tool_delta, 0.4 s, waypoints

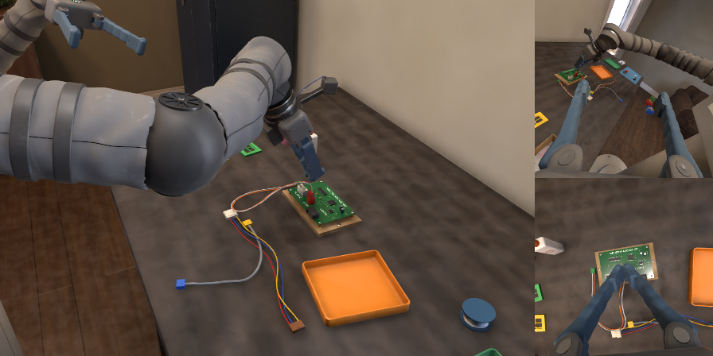R 90 504 787, 41 89 19, 42 0 -91, 0. L -296 290 901, 67 19 -72, -64 -33 -69, 124. Camera 598, 0 55 83, 100 0 0

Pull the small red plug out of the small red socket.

R497500506500480500528 L500500500
